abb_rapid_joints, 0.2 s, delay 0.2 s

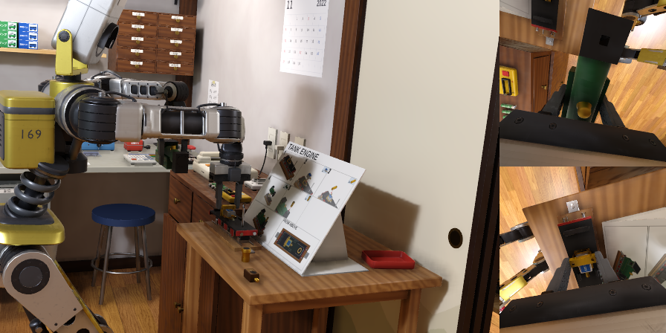R joints 89 2 -102 64 -86 78 -23, 500 27 86, 0 0 -100, 99 -10 0, 45. L joints 94 53 -88 116 -86 93 -33, 391 202 182, 0 0 -100, -100 10 0, 56. Torso joints 358. Base. Camera -321 -1549 537, 48 86 -19, 88 -48 7
T_ROB_R: MoveAbsJ [88.8,1.8,-102.3,63.7,-85.6,78.5,-22.6], vmax, fine, tool0;
T_ROB_R: g_MoveTo 45.3;
T_ROB_L: MoveAbsJ [93.6,53.4,-88.4,116.4,-86.0,93.1,-32.5], vmax, fine, tool0;
T_ROB_L: g_MoveTo 55.8;
Set_torso [357.8];
Set_base [0.0,0.0,0.0];

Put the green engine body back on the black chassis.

T_ROB_R: MoveAbsJ [89.0,1.8,-102.1,63.7,-85.4,78.7,-22.6], vmax, fine, tool0;
T_ROB_R: g_MoveTo 60.2;
T_ROB_L: MoveAbsJ [93.6,53.5,-88.4,116.5,-85.9,93.1,-32.5], vmax, fine, tool0;
T_ROB_L: g_MoveTo 45.2;
Set_base [0.0,-0.1,0.0];
